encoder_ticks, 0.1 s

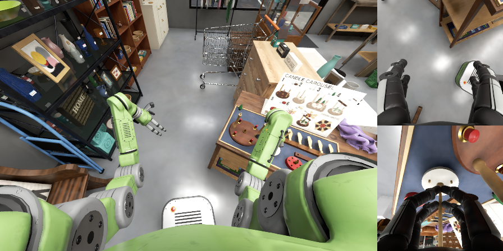R joints 35 -11 45 84 111 130 92, 386 -522 88, -2 -42 -91, 100 -4 -1, 0, tips 18 -5 146, 18 8 146, -18 10 147, -18 -10 147. L joints 7 18 12 97 145 152 153, 560 142 128, 19 -42 -89, -88 -47 3, 126, tips 18 74 147, 18 -74 147, -18 -74 147, -18 74 147. Torso joints 761. Base. Camera 105 -8 737, 57 -6 -82, -10 -100 0
2448,1928,2556,3008,3314,3530,3096,0,18,-5,146,18,8,146,-18,10,147,-18,-10,147,2123,2253,2179,3153,3695,3782,3791,126,18,74,147,18,-74,147,-18,-74,147,-18,74,147,761,0,0,2048

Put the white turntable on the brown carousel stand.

2447,1925,2572,3005,3302,3554,3079,0,18,-2,144,18,4,145,-18,4,145,-18,-4,145,2123,2253,2179,3153,3695,3782,3791,126,18,74,147,18,-74,147,-18,-74,147,-18,74,147,761,0,0,2048
